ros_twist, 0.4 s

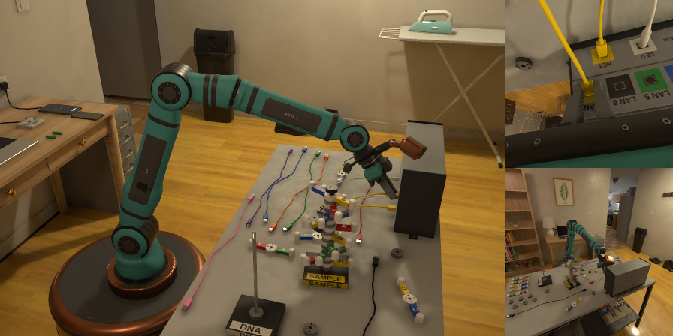R 918 138 119, 60 0 -80, -1 100 0, 15. Base. Camera 917 -1152 897, -29 82 -49, 95 32 -2

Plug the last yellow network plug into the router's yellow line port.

twist: {linear: {x: -0.016, y: 0.002, z: -0.004}, angular: {x: 0.00, y: 0.00, z: 0.00}}
gripper: {position: 0.000}
cmd_vel: {linear: {x: 0.001, y: 0.000}, angular: {z: -0.001}}
